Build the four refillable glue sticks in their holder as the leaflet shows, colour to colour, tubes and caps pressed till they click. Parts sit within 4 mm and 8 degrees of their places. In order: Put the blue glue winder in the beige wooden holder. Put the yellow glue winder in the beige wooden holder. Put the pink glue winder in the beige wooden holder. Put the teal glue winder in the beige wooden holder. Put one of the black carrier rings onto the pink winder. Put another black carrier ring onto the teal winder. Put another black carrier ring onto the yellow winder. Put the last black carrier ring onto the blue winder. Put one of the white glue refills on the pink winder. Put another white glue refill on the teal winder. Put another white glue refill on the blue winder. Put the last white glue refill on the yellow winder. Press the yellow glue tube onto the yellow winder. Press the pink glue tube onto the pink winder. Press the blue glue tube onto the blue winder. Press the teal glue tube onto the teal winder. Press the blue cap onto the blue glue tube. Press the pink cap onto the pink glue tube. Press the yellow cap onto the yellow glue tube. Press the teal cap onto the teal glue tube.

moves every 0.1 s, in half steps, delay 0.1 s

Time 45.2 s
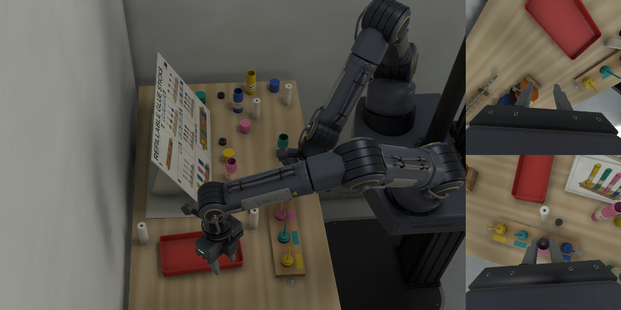C549 R538829490462591483459500591022e592712533 L498814428509599491569500573042e567732441

R501538502
R501556502
R501570502
R501554502
R503526503498502501519
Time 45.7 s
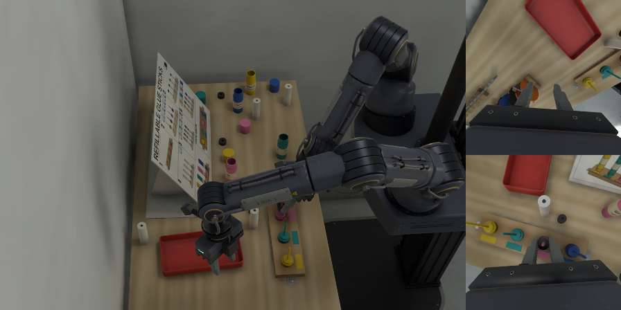C549 R537843490462591483459500591022e591721522 L498814428509599491569500573042e567732441

R503510503
R503502503500500500500
hold
hold
hold
